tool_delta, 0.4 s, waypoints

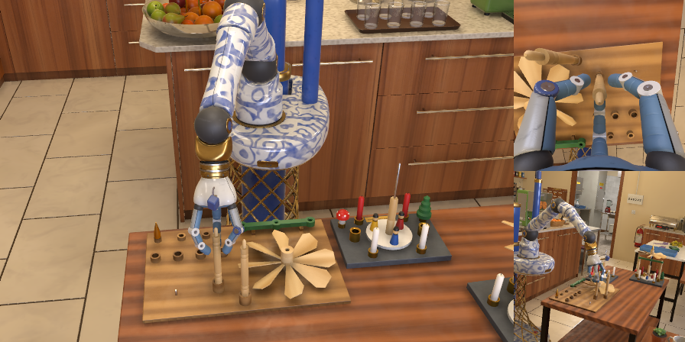R -84 770 927, 1 93 -36, -88 18 44, 28, tips 0 -22 146, 19 11 146, -19 11 146. Base. Camera 901, 0 53 84, 100 0 0

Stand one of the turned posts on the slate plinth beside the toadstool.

R497502506500499499487t500506500i494496500m506496500 B500500500
